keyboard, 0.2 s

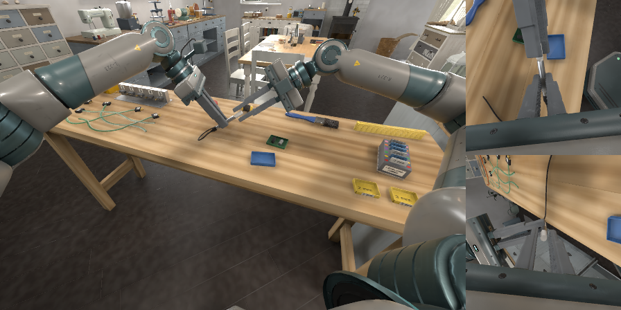R 21 268 490, -82 58 0, 52 75 -41, 21. L -30 297 490, 58 82 0, -1 0 -100, 10. Camera 419, 0 66 75, 100 0 0

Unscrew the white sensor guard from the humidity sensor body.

R> r1 k20 e13 L> x10
